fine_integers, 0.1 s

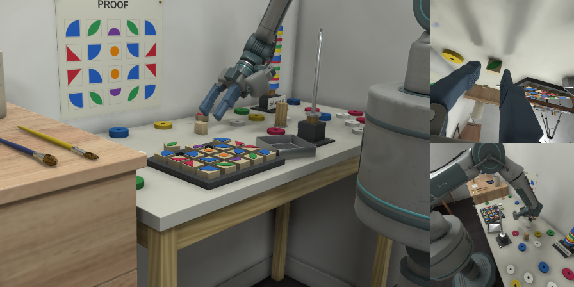R 620 -59 55, 8 70 -71, -99 12 0, 42. Base. Camera -150 1013 348, 56 -78 -28, -80 -59 4
62025,-5933,5475,-16366,18475,6800,4183,0,0,0

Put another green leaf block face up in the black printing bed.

62260,-5199,4830,-16450,18411,6859,4182,9,-14,-1
